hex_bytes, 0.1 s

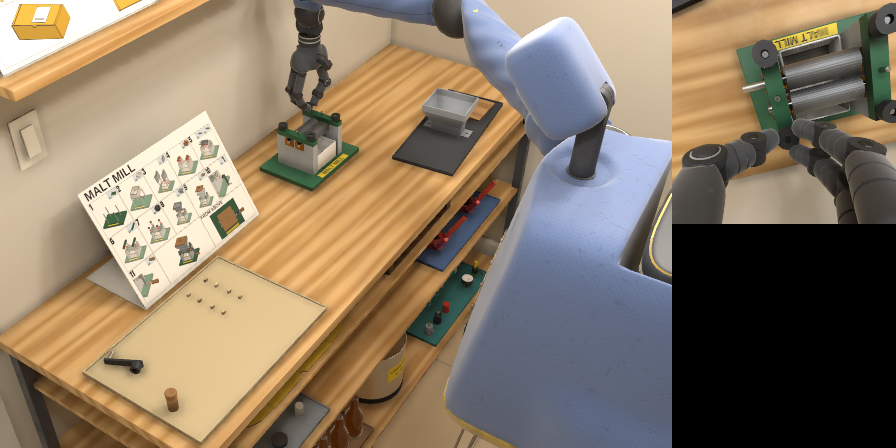R -66 1145 1978, -1 100 0, -78 -1 -62, 11, tips 0 -17 176, 15 18 177, -15 17 178. Base. Camera 1297, 0 63 78, 100 -1 0

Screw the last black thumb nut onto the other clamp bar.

8067FF7FC7FE801A3AFF0800800800800800800800800800800800800
